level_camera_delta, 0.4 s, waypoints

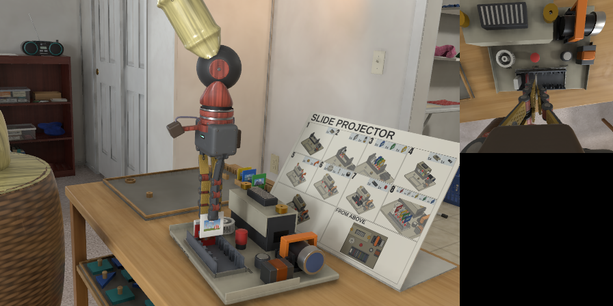R -21 327 827, -1 100 0, 43 0 -90, 2. Base. Camera 435, 1 24 97, 100 -5 0

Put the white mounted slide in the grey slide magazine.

R500500502500500500498 B501501500
